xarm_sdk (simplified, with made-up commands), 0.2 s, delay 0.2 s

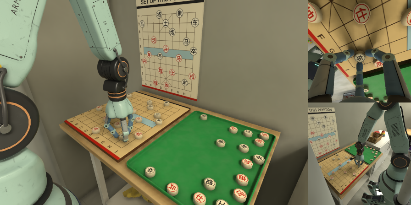R 284 13 31, 0 1 -100, 44 -90 -1, 34, tips 0 -24 147, 21 13 147, -23 13 146. Base. Camera -104 -380 413, 76 49 -43, 52 -85 -4
arm.set_servo_cartesian([284.1, 12.6, 31.2, -179.7, -0.1, 26.3])
arm.set_gripper_position(203)
arm.move_thumb(0.0, -24.0, 146.6)
arm.move_index(20.8, 12.7, 146.7)
arm.move_middle(-22.9, 13.2, 146.2)
base.move(0.0, 0.0, 0.0)

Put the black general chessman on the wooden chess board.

arm.set_servo_cartesian([285.6, 9.4, 48.2, -179.7, -0.1, 26.5])
arm.set_gripper_position(317)
arm.move_thumb(0.0, -35.1, 146.5)
arm.move_index(29.9, 17.4, 146.6)
arm.move_middle(-29.7, 16.9, 146.2)
